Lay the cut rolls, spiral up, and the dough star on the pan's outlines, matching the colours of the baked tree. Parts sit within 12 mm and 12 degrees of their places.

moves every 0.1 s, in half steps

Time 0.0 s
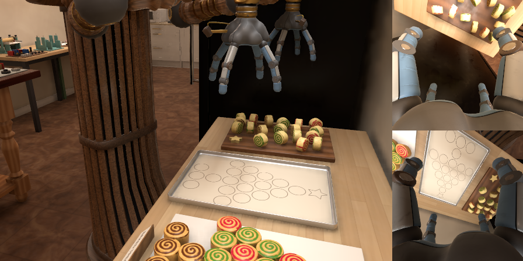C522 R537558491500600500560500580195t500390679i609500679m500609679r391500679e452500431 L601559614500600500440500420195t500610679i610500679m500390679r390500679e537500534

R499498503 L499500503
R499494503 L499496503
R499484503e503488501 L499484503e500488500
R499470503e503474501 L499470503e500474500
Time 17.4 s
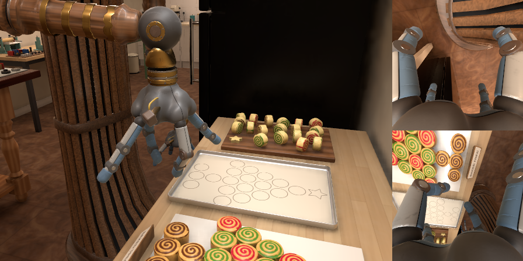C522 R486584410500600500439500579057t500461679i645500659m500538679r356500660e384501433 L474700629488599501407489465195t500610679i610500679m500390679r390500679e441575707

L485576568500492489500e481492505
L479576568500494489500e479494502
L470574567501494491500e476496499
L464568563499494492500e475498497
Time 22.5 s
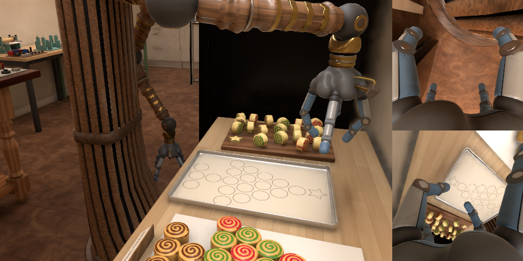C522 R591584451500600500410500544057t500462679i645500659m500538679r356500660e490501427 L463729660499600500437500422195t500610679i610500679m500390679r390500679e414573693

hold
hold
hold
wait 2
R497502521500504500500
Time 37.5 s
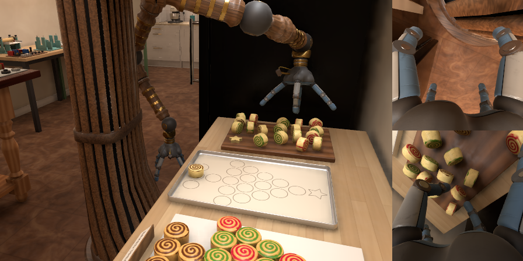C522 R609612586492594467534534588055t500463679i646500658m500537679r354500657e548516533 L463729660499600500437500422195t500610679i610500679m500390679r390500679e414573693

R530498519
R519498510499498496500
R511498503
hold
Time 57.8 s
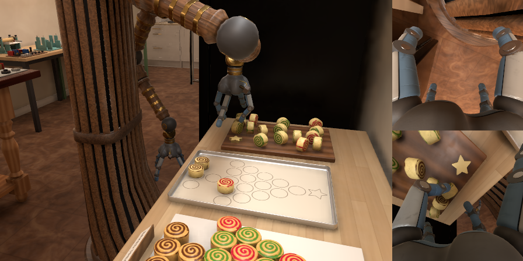C522 R540615572499600499409499542054t500463679i646500658m500537679r360500663e528525468 L463729660499600500437500422195t500610679i610500679m500390679r390500679e414573693

R541498582500472497500r497500497
R533498567503478497500r493500494
R527498551503484497500r493500494
R518500535501488499500
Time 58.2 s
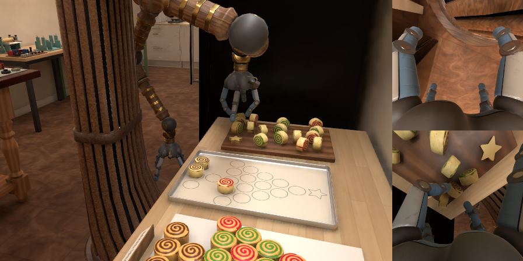C522 R547615587500600499404500526054t500463679i645500658m500537679r356500659e537524484 L463729660499600500437500422195t500610679i610500679m500390679r390500679e414573693

R511498525501490499500
R508498515
R504498507501498499500
hold
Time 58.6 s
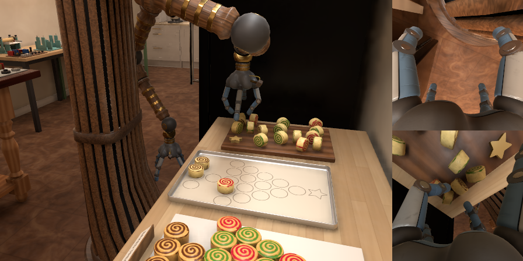C522 R549615590500600500403500523054t500463679i645500658m500537679r354500658e539524488 L463729660499600500437500422195t500610679i610500679m500390679r390500679e414573693

hold
hold
R497514497t500498500m500502500
R497530497
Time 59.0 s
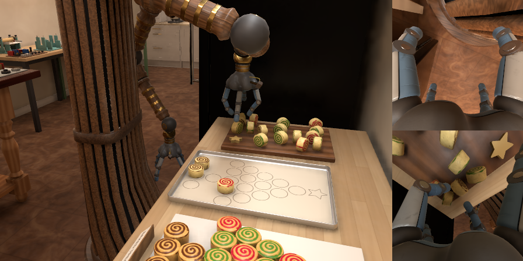C522 R549618590500600500403500523056t500462679i645500658m500538679r354500658e539525488 L463729660499600500437500422195t500610679i610500679m500390679r390500679e414573693

R497540497e497514505
R497542497
R496536498
R497524500
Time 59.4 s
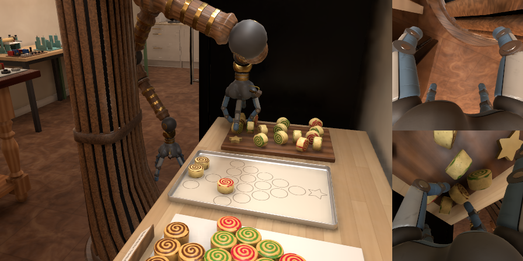C522 R549626590500600500403500523058t500461679i645500658m500539679r354500658e538528490 L463729660499600500437500422195t500610679i610500679m500390679r390500679e414573693

R499514499
R497508497
hold
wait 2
Rt500506500m500494500
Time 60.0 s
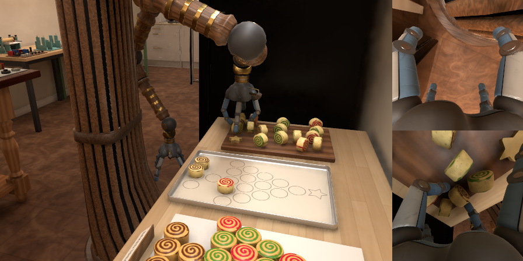C522 R549628590500600500403500523058t500461679i645500658m500539679r354500658e537530490 L463729660499600500437500422195t500610679i610500679m500390679r390500679e414573693

hold
Rt500506500m500494500
Rm500494500
Rt500504498i499500500m500495497r501500501
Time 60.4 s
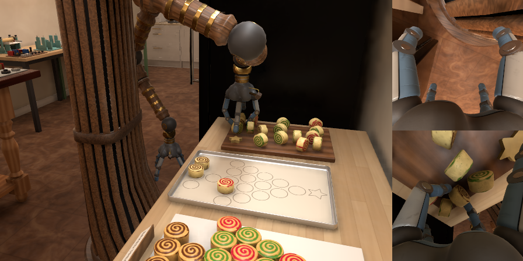C522 R549628590500600500403500523048t500466680i645500658m500534680r354500658e537529490 L463729660499600500437500422195t500610679i610500679m500390679r390500679e414573693

Ri497500503m500494497r504500503
R499494499i495500504r505500505
R497486500i497500502m500496498r505500504
R497480500i497500502r507500505
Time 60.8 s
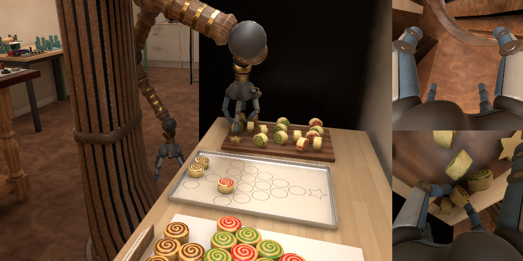C522 R549626590500600500403500523046t500467679i639500663m500533679r359500662e537529490 L463729660499600500437500422195t500610679i610500679m500390679r390500679e414573693

R499476499i495500504r507500505
R499480499i493500505r507500505
R499490499
Ri497500502r503500502
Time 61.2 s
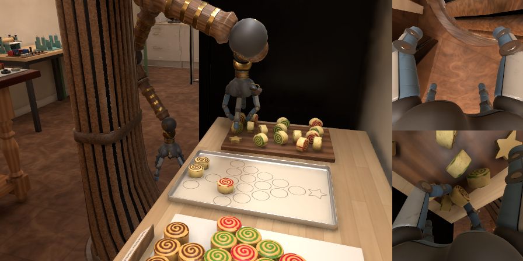C522 R549623590500600500403500523046t500467679i633500668m500533678r367500668e538527489 L463729660499600500437500422195t500610679i610500679m500390679r390500679e414573693

Ri498500501
hold
R496488498
R497468497i501500500
R489450485500502500500t500502499i502500499m500497499r499500499
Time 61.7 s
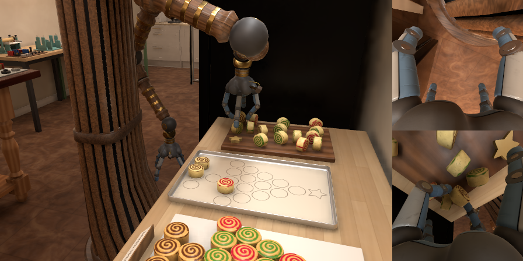C522 R549620590500600500403500523046t500467679i632500668m500533678r368500668e538526489 L463729660499600500437500422195t500610679i610500679m500390679r390500679e414573693

R474438462
R456444432500502500500i501500499r498500499e481466431
R441468410500504500500r498500499e465474413
R433488399500506500500i502500499
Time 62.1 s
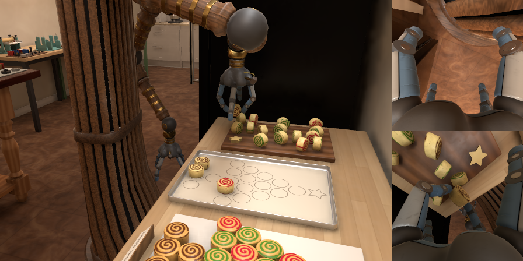C522 R540609576501600500403501525046t500467679i633500667m500533678r366500667e533520474 L463729660499600500437499422195t500610679i610500679m500390679r390500679e414573693

R428498396499504501500
R430504398499504501500
R435512400499504501500i502500498m500498499r499500499
R448540418
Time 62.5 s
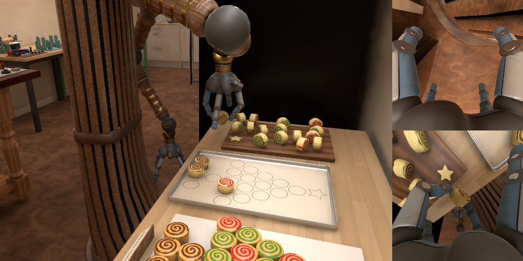C522 R525610554501600501404501529046t500467679i635500666m500533679r366500667e518518452 L463729660499600500437500422195t500610679i610500679m500390679r390500679e414573693

R469580447
R481588458499502501500i499500500
R483562448
R480532442
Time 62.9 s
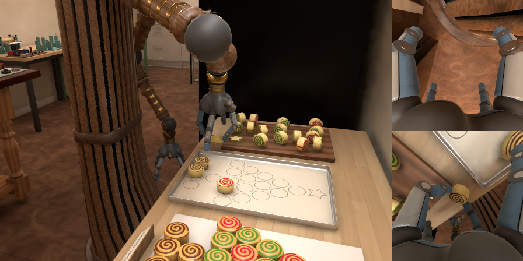C522 R520627542500600500404500529047t500467678i635500666m500534679r365500666e507522444 L463729660499600500437500422195t500610679i610500679m500390679r390500679e414573693

R479516444
R480504442
R480494442
R483474442499504501500
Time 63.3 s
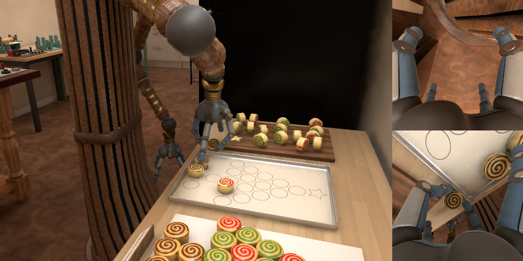C522 R515628527500600500405500530043t500469678i635500666m499532678r365500666e495513433 L463729660499600500437500422195t500610679i610500679m500390679r390500679e414573693

R486450445499510501500m501498500
R495448440500528500500
R501466432500556500500t500502501i511500492m500498501r489500492
R507484427500576500500m500497501
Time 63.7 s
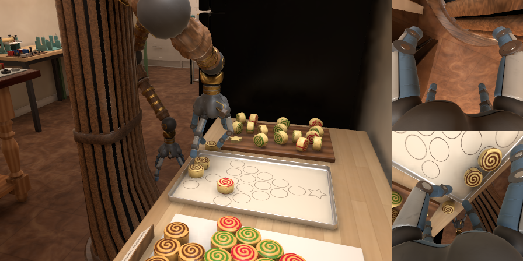C522 R515618513500600500419500558041t500470678i641500662m500530678r359500662e477507423 L463729660499600500437500422195t500610679i610500679m500390679r390500679e414573693

R510494427499580501500t500503501m500497501
R511500428499580501500t500504500m500496500
R511504434500574500500t500505500m500495500
R505502463499542499500t500505500m500495500
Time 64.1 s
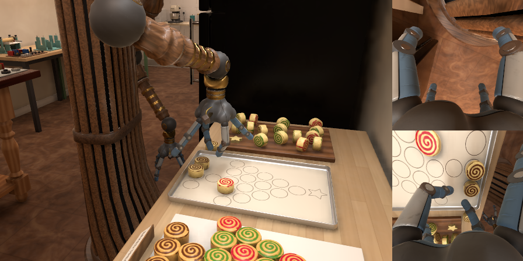C522 R517619498500600501459499591033t500474679i646500658m500526679r355500659e461510419 L463729660499600500437500422195t500610679i610500679m500390679r390500679e414573693

Rt500505500m500495500
Rt500505500m500495500
R500498503500500500500t500505500m500495500
Rt500505500m500495500
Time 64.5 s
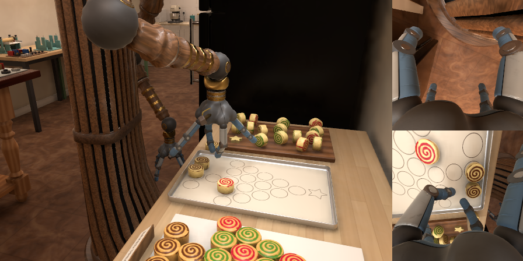C522 R517619497500600500465500594021t500480679i646500658m500521679r355500659e460511419 L463729660499600500437500422195t500610679i610500679m500390679r390500679e414573693

Rt500505500m500494500
Rt500496500m500503500r498500498
R499490501t500489500m500510500
R499484501t500483500m500517500
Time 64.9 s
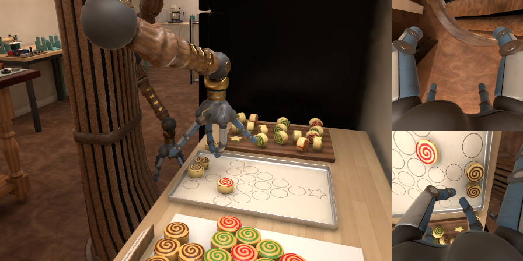C522 R517618497500600500465500593022t500479679i646500658m500520679r356500659e460510419 L463729660499600500437500422195t500610679i610500679m500390679r390500679e414573693

R497484503t500482500m500518500
R497486503t500488500
R497490503m500508500
R500494503
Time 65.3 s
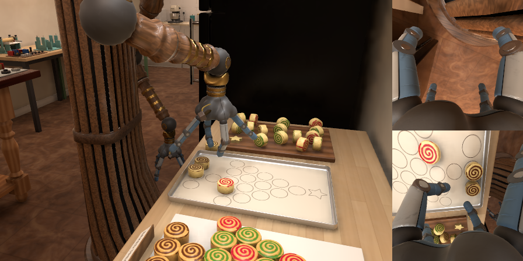C522 R517615497500600500465500593056t500462679i646500658m500537679r356500659e459508419 L463729660499600500437500422195t500610679i610500679m500390679r390500679e414573693

hold
R499498501
hold
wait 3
R498498504
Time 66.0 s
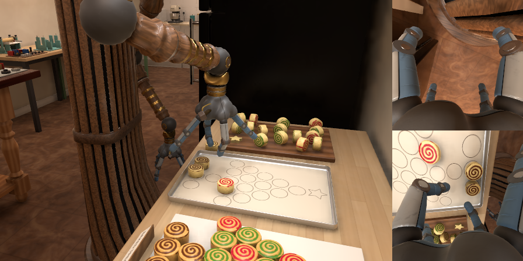C522 R517615497500600500464500593058t500461679i646500658m500539679r356500659e460508419 L463729660499600500437500422195t500610679i610500679m500390679r390500679e414573693

R498500507
hold
hold
R500498503500502500500t500501500m500499500r498500498
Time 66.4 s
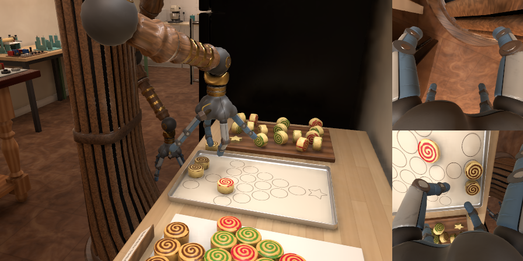C522 R517615498500600500465500594058t500461679i646500658m500539679r356500659e460509419 L463729660499600500437500422195t500610679i610500679m500390679r390500679e414573693

R505498517500512500500t500505500m500495500
R511498536500524500500
R522498564500544500500t500505500m500495500
R533498588499562499500t500502499m500496498
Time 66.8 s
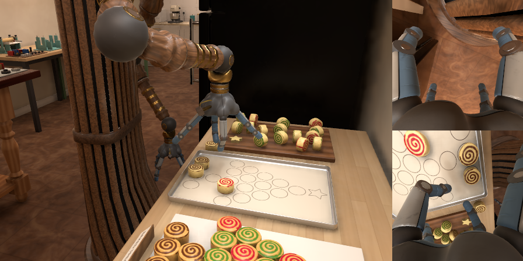C522 R521615508500600501490499600048t500467679i646500658m500534679r357500660e464517422 L463729660499600500437500422195t500610679i610500679m500390679r390500679e414573693

R538500603497572500500t500508497i497500502m500487495r500500499
R538500608499576501500t500502499i499500500m500497499r497500498
R539498610500576500500t500508497i498500502m500489496r499500499
R538498608500576497500t500498502i503500498m500505503r495500496
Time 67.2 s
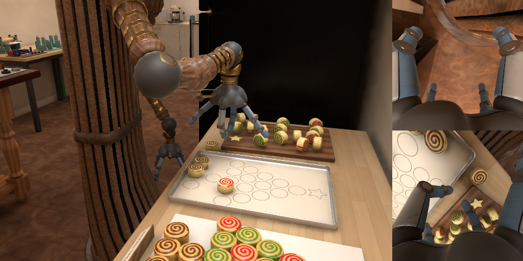C522 R531615531499600500547500588033t500473676i645500659m500525676r358500661e479542438 L463729660499600500437500422195t500610679i610500679m500390679r390500679e414573693

R534500598499572499500t500502499i500500501m500497499r497500498
R531500588500564500500t500495502i501500499m500507503r496500496e554558581
R526500574500552497500m500504502r498500498e556524557
R520500558500542497500t500497502e553502538
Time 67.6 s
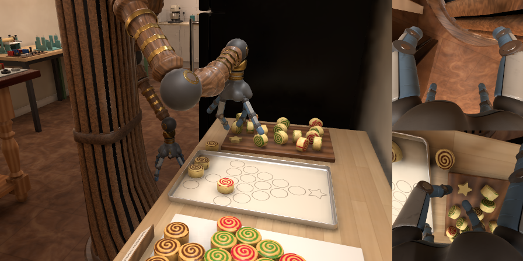C522 R537615550499600499582501558041t500469678i646500658m500530678r357500660e492556456 L463729660499600500437500422195t500610679i610500679m500390679r390500679e414573693

R513498542501530499500r496500497e545488524
R510496529501520499500e529494520
R506498519501514499500r498500498e511506515
R502500511501508499500
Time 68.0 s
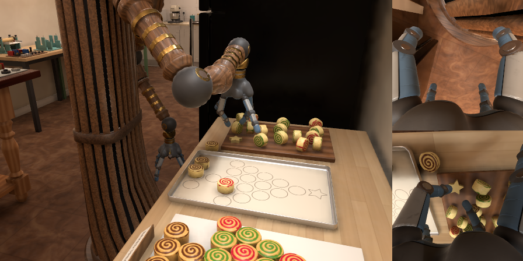C522 R540615556499600500590501544043t500469679i646500658m500531679r354500657e499555461 L463729660499600500437500422195t500610679i610500679m500390679r390500679e414573693

hold
hold
hold
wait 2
R497498497
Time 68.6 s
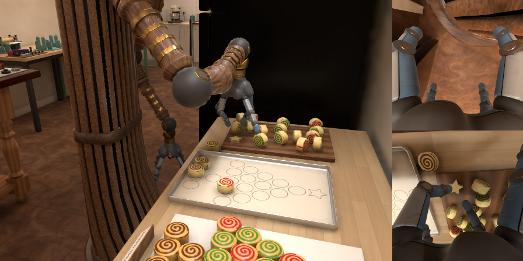C522 R540615556500600500590500544043t500469679i646500658m500531679r354500657e499556461 L463729660499600500437500422195t500610679i610500679m500390679r390500679e414573693

hold
hold
hold
R499518499
R499536499
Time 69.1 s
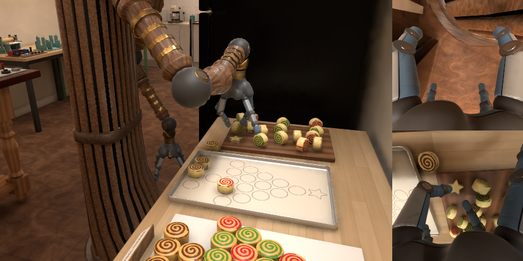C522 R540617556500600500590500544043t500469679i646500658m500531679r354500657e498556461 L463729660499600500437500422195t500610679i610500679m500390679r390500679e414573693

R499550499
R497556497
R497546500
R497532500
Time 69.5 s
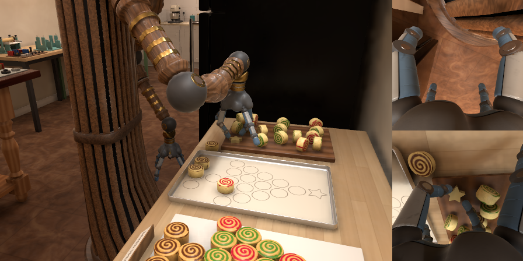C522 R540628555500600500590500544043t500469679i646500658m500531679r354500657e495559462 L463729660499600500437500422195t500610679i610500679m500390679r390500679e414573693

R497520500
R497510500
hold
hold
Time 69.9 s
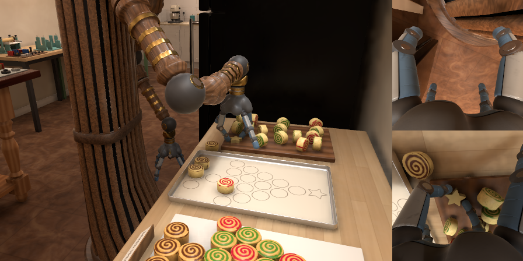C522 R540631556500600500590500544042t500469679i646500658m500531679r354500657e494560462 L463729660499600500437500422195t500610679i610500679m500390679r390500679e414573693

Rt500503500m500497500
Rt500505500m500495500
Rt500505500
Rt500505500m500495500
Rt500505500m500495500
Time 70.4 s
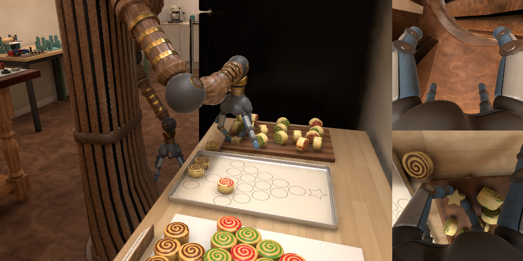C522 R540631555500600500590500544031t500475679i646500658m500526679r354500657e494560462 L463729660499600500437500422195t500610679i610500679m500390679r390500679e414573693

Rt500505500m500495500
Rt500505500m500495500
Rt500501499m500498499
Rt500503498i496500503m500495497r505500504
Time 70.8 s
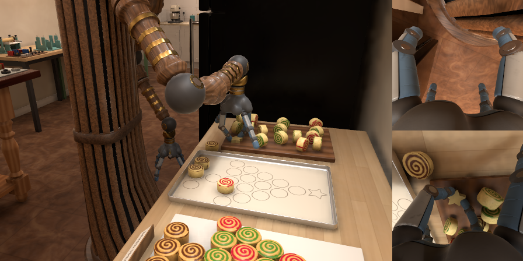C522 R540631556500600500590500544027t500477679i646500658m500523679r354500657e494560462 L463729660499600500437500422195t500610679i610500679m500390679r390500679e414573693

R499494499i494500505r507500506
R500484500t500505498i492500506m500494497r508500506
R499478501i492500506m500495498r508500506
R497478500i493500506r507500505
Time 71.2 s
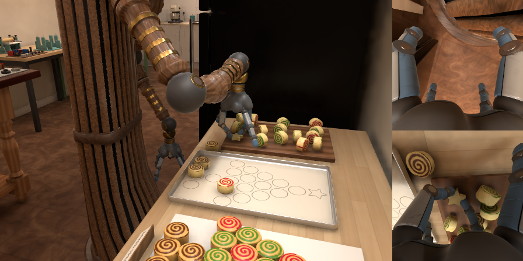C522 R540627556500600500590500544025t500478679i637500664m500523679r363500665e495559462 L463729660499600500437500422195t500610679i610500679m500390679r390500679e414573693

R497486500
R497494500i496500503m500494498r504500503
Ri500500499
hold
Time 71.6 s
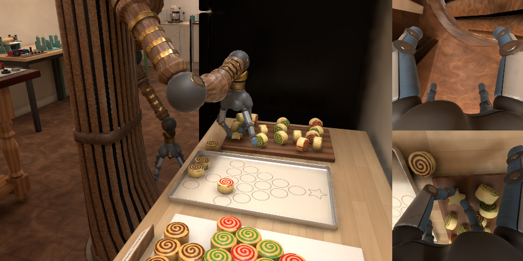C522 R540626555500600500590500544024t500479679i633500668m500522679r368500668e495559462 L463729660499600500437500422195t500610679i610500679m500390679r390500679e414573693

R499496499t500503499i499500500
R500480497m500495498e509488495
R505464490500498500500i498500501r499500499
R521456460500490500500i500500501
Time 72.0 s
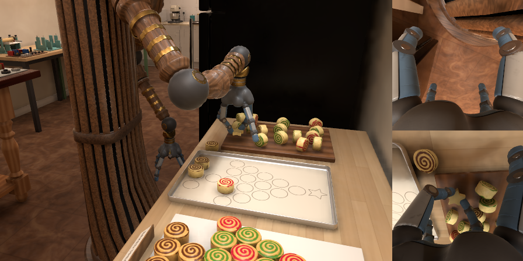C522 R541621554500600500589500546024t500478679i632500668m500522679r368500668e496557461 L463729660499600500437500422195t500610679i610500679m500390679r390500679e414573693

R537456427500482500500i501500499r498500499
R551470404500476500500i501500499r498500499
R557486395500474500500i501500499m500496498
R558494394500474500500r499500499
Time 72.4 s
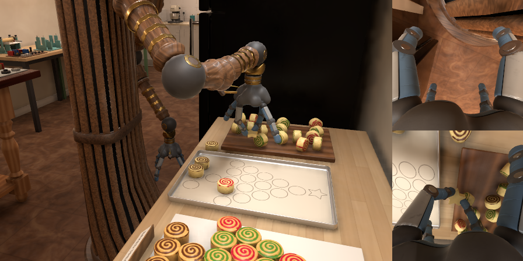C522 R553616532500600500579500562024t500479679i634500667m500522679r366500667e494545448 L463729660499600500437500422195t500610679i610500679m500390679r390500679e414573693

R557498395499474499500e486444451
R557498395499472499500
R558498394500472500500
R558498394500474500500
